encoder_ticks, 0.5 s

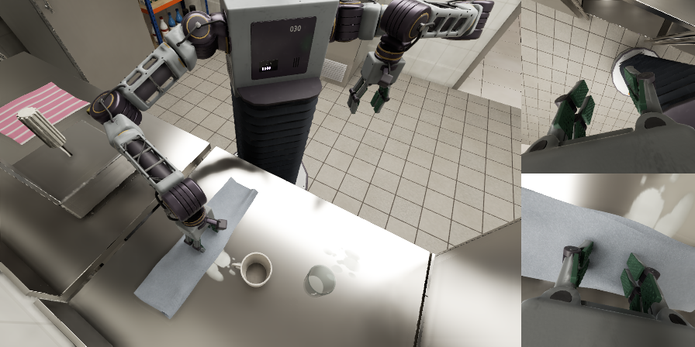R joints 51 59 -53 97 71 -94 -14, 572 -360 18, 0 0 -100, 72 -70 0, 59. L joints 104 63 -80 133 110 -101 63, 370 189 250, 1 0 -100, -18 -98 0, 62. Torso joints 328. Camera 847 -264 705, -55 15 -82, 24 97 2
2628,2715,1448,3157,2859,973,1885,59,3229,2761,1137,3567,3295,899,2763,62,328

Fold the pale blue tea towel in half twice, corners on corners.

2628,2716,1449,3157,2860,971,1884,59,3229,2761,1137,3566,3295,899,2763,62,328
